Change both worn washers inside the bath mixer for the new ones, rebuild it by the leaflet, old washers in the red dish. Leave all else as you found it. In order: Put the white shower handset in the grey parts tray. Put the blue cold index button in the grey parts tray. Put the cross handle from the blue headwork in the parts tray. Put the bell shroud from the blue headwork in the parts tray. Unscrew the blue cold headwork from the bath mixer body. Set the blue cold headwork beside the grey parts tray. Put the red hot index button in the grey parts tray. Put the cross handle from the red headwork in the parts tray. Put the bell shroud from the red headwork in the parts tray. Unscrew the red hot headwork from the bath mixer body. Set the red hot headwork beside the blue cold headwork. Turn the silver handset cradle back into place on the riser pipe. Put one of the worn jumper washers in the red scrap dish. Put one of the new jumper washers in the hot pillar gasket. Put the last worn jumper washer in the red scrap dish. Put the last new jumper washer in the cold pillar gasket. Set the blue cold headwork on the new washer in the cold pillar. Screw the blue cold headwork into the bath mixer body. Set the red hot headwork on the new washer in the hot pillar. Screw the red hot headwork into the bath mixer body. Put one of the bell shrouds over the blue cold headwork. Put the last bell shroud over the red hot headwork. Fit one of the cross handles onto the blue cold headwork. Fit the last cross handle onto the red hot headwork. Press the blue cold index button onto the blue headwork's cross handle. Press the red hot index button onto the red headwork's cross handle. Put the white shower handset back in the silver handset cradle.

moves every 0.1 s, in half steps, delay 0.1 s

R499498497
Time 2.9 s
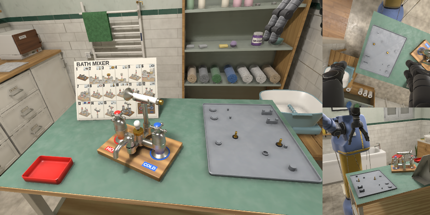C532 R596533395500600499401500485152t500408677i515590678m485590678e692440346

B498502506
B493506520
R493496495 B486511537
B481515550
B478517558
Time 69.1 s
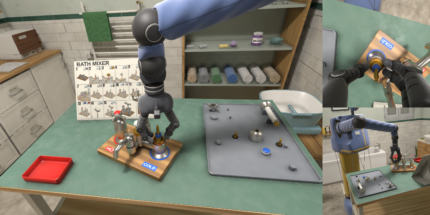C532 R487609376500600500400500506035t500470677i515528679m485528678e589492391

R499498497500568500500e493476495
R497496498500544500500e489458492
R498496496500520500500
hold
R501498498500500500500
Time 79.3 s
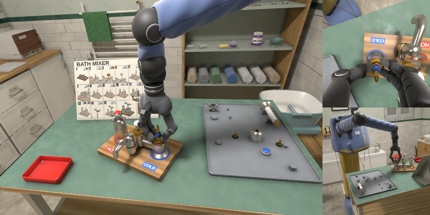C532 R487608376500600500412500547021t500477677i515520679m485521679e588485390

Rt500509497i500494498m500494498
R498498499500488500500i500493498
R498498499500470500500t500510497m500493498
R498498499502444501500t500511497i500493498e498484496
R498498499502420501500t500511496i500492498m500492498
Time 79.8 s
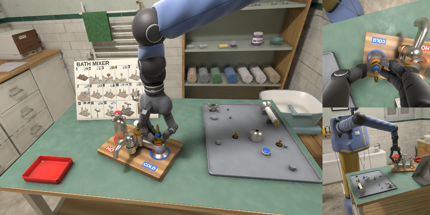C532 R487609376500600499407500538020t500477677i515520678m485520678e588485390

R498498499501406498500t500512496i500491497
R498498499501400498500e492478494
R498498499500400500500t500513496i500490497m500491497
R498498499500402500500t500514495i500490496m500490496e493474493
R498498499503402499500
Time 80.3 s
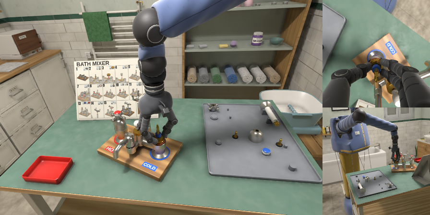C532 R487609376500600500410500456020t500478677i515519678m485520678e586478388

R497498498503400499500
R497496498501400498500e487474491
R497496498500400500500
R497496498500402500500e486470488
R497496498502402501500
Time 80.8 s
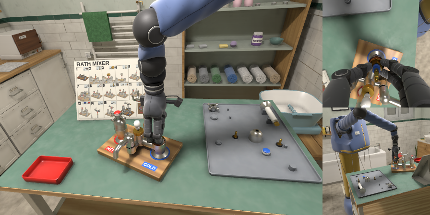C532 R487609376500600500482500402019t500478676i515520678m485520678e583471385

R498496496503402499500
R498496496501400498500i500488496m500489496e485468487
R498496496500402500500
R498496496500402500500e485472487
R498496496502402501500
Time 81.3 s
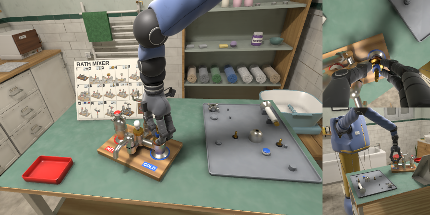C532 R487609376500600500568500427019t500479676i515520678m485520678e579462382

R498496496503402499500e481472485
R498496496501402498500
R498496499500404500500e481472482
R498496499500404500500
R498496499500402500500
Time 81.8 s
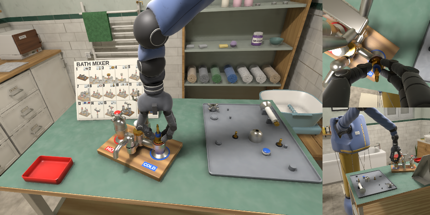C532 R487609376500600500599500510019t500479676i515520678m485521678e573453377

R498496499500402500500e478474482
R498496499502402501500
R498496499502402501500
R498496499503402499500e473474476
R497496501501410498500
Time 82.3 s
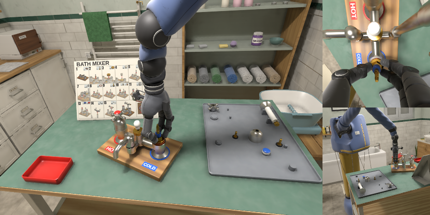C532 R487609376500600500551500586019t500479676i515520678m485521678e567445371

R497496501500430500500e502506504
R497496501502454501500e525528524
R497496501502478501500
hold
hold
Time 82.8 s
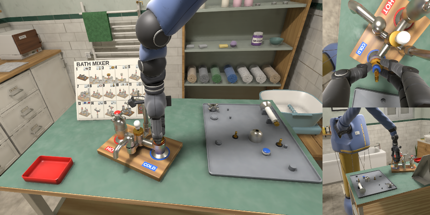C532 R487609376500600500498500600019t500479676i515520678m485520678e567445371

R498496496500500500500
hold
hold
hold
R499498497500500500500
hold
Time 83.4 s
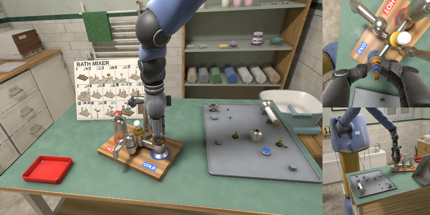C532 R487609376500600499496501600019t500479676i515520678m485520678e567444371

hold
hold
R498496499t500511496i500490496m500490496e504512508
R497496501502498501500t500505499i500496499m500496499e511518512
R497496501502500501500t500499500i500501500m500501500e514520515
R497496498502506501500t500498500i500502500m500502500e516528519
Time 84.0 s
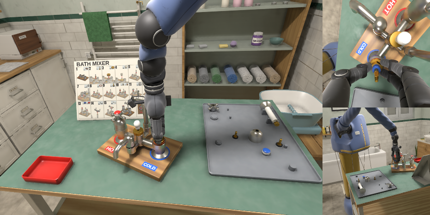C532 R487609376500600499495501600019t500478676i515520678m485520678e568446372

R496498499501526498500t500497500i500504500m500504500e529548532
R498498499500548500500t500496500i500505500m500505500e534554536
R501500498500570500500t500495500i500507500m500505500
R499498497502588501500t500495500i500505500m500504500
R498498496500596500500t500497500
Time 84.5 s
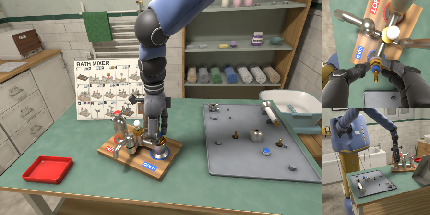C532 R487608376500600499529501596030t500473677i515525678m485525678e575455378

R499498497500598500500t500499500
R498498499500596500500t500501500e514532515
R499498497500596500500
R499496497500596500500
R499498497500596500500e513534514
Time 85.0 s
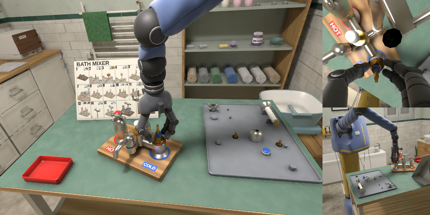C532 R487608376500600500594500535035t500471677i515528678m485528678e580464383

R499498497500598500500
R498498496500598500500
R498498496500596500500e509532511
R499498497500596500500
R499500497500596500500
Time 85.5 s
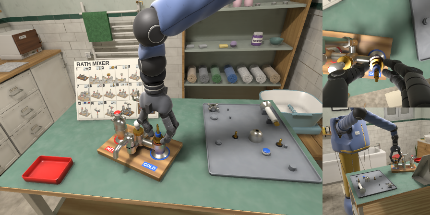C532 R487608376500600500585500447034t500471677i515528678m485528678e584473386

R499498497500592500500e507522507
R499498497500588500500e499504502
R498496496500588500500
R499498497500592500500e507526507
R499500497500594500500
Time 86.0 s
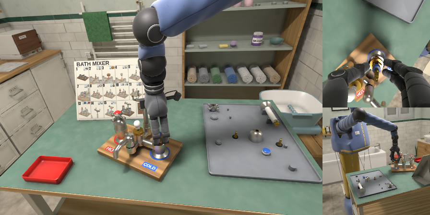C532 R487608376500600500513500401034t500471677i515528678m485528678e586477388

R499498497500596500500e507528507
R499498497500596500500
R499498497500596500500
R498498496500598500500e505528506
R499498497500598500500
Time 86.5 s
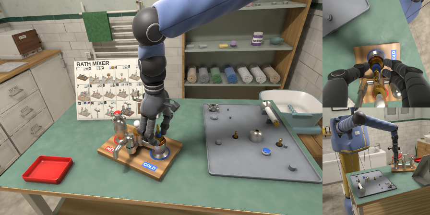C532 R487608376500600500430500429034t500471677i515528678m485528678e588485390

R498496499500596500500
R499498497500596500500e504526505
R499498497500596500500
R499498497502588501500e503510502
R498498496502568501500e493478495
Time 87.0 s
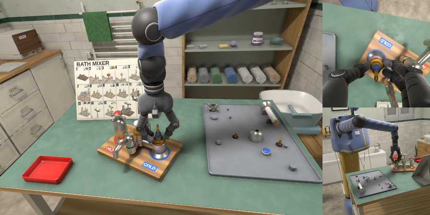C532 R487608376500600500400500503034t500471677i515528678m485528678e589491391

R498496496500544500500e489462492
R499496497500520500500
R500498500500506500500
hold
R499498497
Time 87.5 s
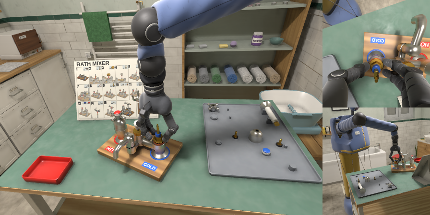C532 R487608376500600500412500547034t500471677i515528678m485528678e588486390

Rt500507500i500492500m500493500
Rt500512500i500487500m500488500
Rt500501500i500499500m500499500
Rt500507497i500495498m500495498
R498500499500492500500t500509497i500494498m500495498e497490498
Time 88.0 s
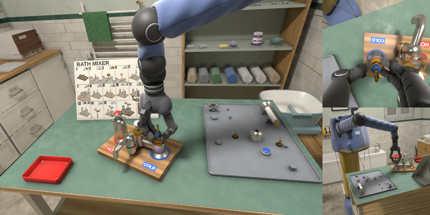C532 R487608376500600500412500547022t500476677i515521679m485521679e588486390

R498498499500476500500i500493498m500493498e495472494
R498498499500452500500t500509498
R498498499500426500500t500510497i500493498m500493498e496480495
R498498499500408500500t500511497
R497498498502402501500t500511496i500492497m500492497e493474493
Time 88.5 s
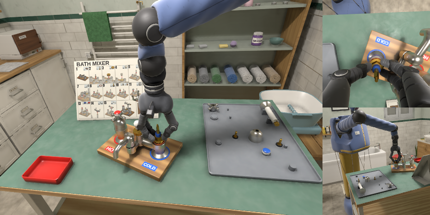C532 R487608376500600499401500515020t500478677i515520678m485520678e587480388

R497498498502402501500
R497498498501402498500t500513496i500491497m500491497
R497498498501400498500e487474491
R497498498502400501500t500514495i500489497m500490497
R497498498502400501500e490472490
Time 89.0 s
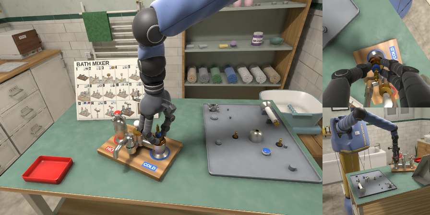C532 R487608376501600500428500430020t500478677i515520678m485520678e584473386

R497498498500400500500t500514494i500488496m500489496
R497498498501402498500e484472489
R497498498503402499500
R498498496502400501500e483472486
R498498496500400500500
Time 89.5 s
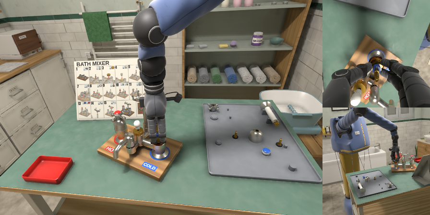C532 R487608376500600500513500401019t500479676i515520678m485520678e580465383

R497498498503402499500
R497498498503402499500e483472486
R498498496502402501500
R498498499502404501500e483472483
R498496499500404500500
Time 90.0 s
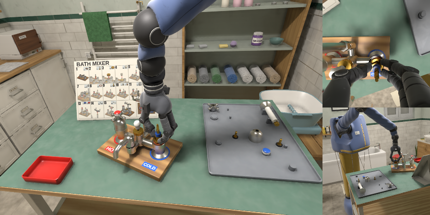C532 R487608376500600500587500452019t500479676i515520678m485520678e575456379

R498496499502402501500
R498496499502402501500e479472481
R498496499502402501500
R498496499502402501500
R498496499502402501500e476474478
